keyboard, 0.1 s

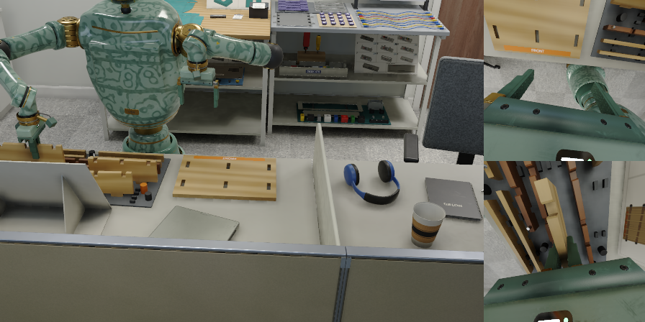R -675 901 1505, 0 100 1, -6 1 -100, 12. L -141 773 1649, 0 100 0, -98 0 18, 110. Base. Camera 1007, 1 52 85, 100 -1 0

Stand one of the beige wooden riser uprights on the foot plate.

R> d13 r9 s1 i1 e6 x12
